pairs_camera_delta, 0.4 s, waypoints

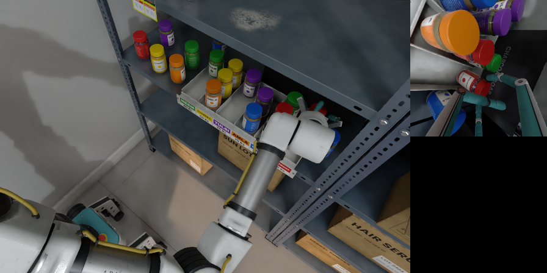R 321 -65 845, 33 -26 91, 50 -77 -40, 82, tips 0 54 154, 25 14 199, -52 30 200. Base. Camera 1573, 0 -52 -85

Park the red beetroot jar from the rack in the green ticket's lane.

position x=-55 y=-3 z=-16 rotation rx=+0.4 ry=+0.3 rz=-0.1 grip=+1 thumb thumb_x=+0 thumb_y=+0 thumb_z=+0 index index_x=+0 index_y=+0 index_z=+0 middle middle_x=+0 middle_y=+0 middle_z=+0 | base forward=+0 left=+0 turn_left=+0.0
